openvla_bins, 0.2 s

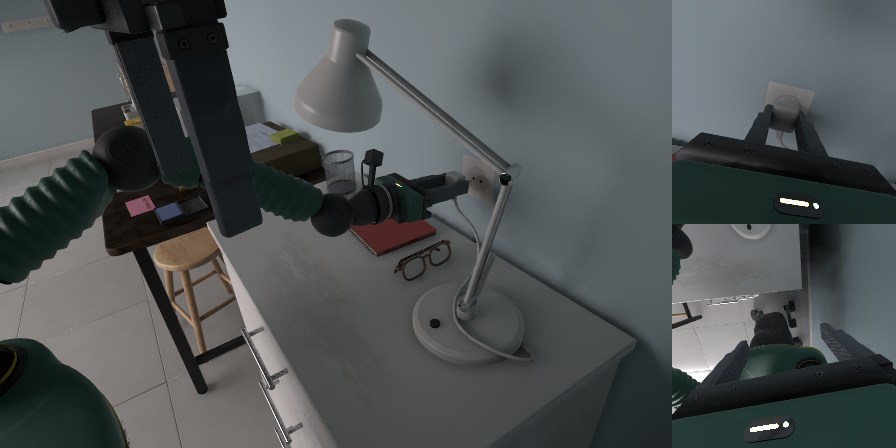R -91 -30 279, 12 85 52, 58 36 -73, 110. L 223 -77 786, 88 -24 41, 47 41 -78, 35. Base. Camera 508, -12 -85 -52

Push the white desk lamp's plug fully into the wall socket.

128 128 128 128 128 128 255 136 131 130 128 128 128 0 128 128 128
